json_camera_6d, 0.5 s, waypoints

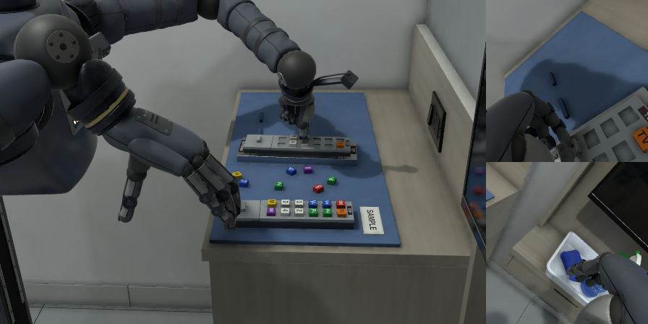R -75 56 720, 3 88 47, 100 -3 -1, 96, tips 15 -12 123, 21 106 124, 4 106 125, -13 107 122, -28 104 102. L 133 -56 1380, 3 87 49, -10 49 -86, 0, tips 17 -35 107, 19 -55 108, 6 -43 74, -10 -40 66, -21 -39 60. Base. Camera 643, -3 -88 -47
{"right": {"position": [-0.075, 0.056, 0.720], "rotation": [-0.002, -0.465, 0.885, 1.000, -0.026, -0.011], "gripper": 0.096, "thumb": [0.015, -0.012, 0.123], "index": [0.021, 0.106, 0.124], "middle": [0.004, 0.106, 0.125], "ring": [-0.013, 0.107, 0.122], "little": [-0.028, 0.104, 0.102]}, "left": {"position": [0.133, -0.056, 1.380], "rotation": [0.994, 0.021, -0.103, -0.100, 0.493, -0.865], "gripper": 0.000, "thumb": [0.017, -0.035, 0.107], "index": [0.019, -0.055, 0.108], "middle": [0.006, -0.043, 0.074], "ring": [-0.010, -0.040, 0.066], "little": [-0.021, -0.039, 0.060]}, "base": [0.000, 0.000, 0.000]}

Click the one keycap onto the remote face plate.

{"right": {"position": [-0.075, 0.056, 0.721], "rotation": [-0.002, -0.465, 0.885, 1.000, -0.026, -0.011], "gripper": 0.096, "thumb": [0.015, -0.012, 0.123], "index": [0.021, 0.106, 0.124], "middle": [0.004, 0.106, 0.125], "ring": [-0.013, 0.107, 0.122], "little": [-0.028, 0.104, 0.102]}, "left": {"position": [0.133, -0.035, 1.388], "rotation": [0.995, 0.011, -0.097, -0.090, 0.495, -0.864], "gripper": 0.000, "thumb": [0.017, -0.040, 0.107], "index": [0.019, -0.051, 0.107], "middle": [0.006, -0.044, 0.074], "ring": [-0.010, -0.040, 0.067], "little": [-0.021, -0.039, 0.060]}, "base": [0.000, 0.000, 0.000]}
